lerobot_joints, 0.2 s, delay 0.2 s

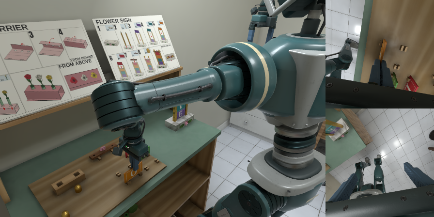R joints 143 51 -112 112 -53 98 -123, 355 -219 465, 0 0 -100, 0 -100 0, 110. L joints 71 96 -110 118 -109 55 -41, 257 446 71, 0 1 -100, 93 36 0, 3. Torso joints 443. Base. Camera -320 621 639, 79 -40 -47, -45 -89 1
{"right_j1.pos": 143.4, "right_j2.pos": 51.1, "right_j3.pos": -112.4, "right_j4.pos": 112.3, "right_j5.pos": -52.8, "right_j6.pos": 97.6, "right_j7.pos": -122.9, "right_grip.pos": 100, "left_j1.pos": 71.1, "left_j2.pos": 96.3, "left_j3.pos": -110.4, "left_j4.pos": 118.1, "left_j5.pos": -109.4, "left_j6.pos": 55.0, "left_j7.pos": -41.3, "left_grip.pos": 3, "t1.pos": 443.0, "forward.pos": 0.0, "left.pos": 0.0, "turn_left.pos": 0.0}

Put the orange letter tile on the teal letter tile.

{"right_j1.pos": 143.4, "right_j2.pos": 51.1, "right_j3.pos": -112.4, "right_j4.pos": 112.3, "right_j5.pos": -52.8, "right_j6.pos": 97.6, "right_j7.pos": -122.9, "right_grip.pos": 100, "left_j1.pos": 75.3, "left_j2.pos": 90.9, "left_j3.pos": -102.3, "left_j4.pos": 124.2, "left_j5.pos": -106.0, "left_j6.pos": 68.0, "left_j7.pos": -32.6, "left_grip.pos": 0, "t1.pos": 443.0, "forward.pos": 0.0, "left.pos": 0.0, "turn_left.pos": 0.0}
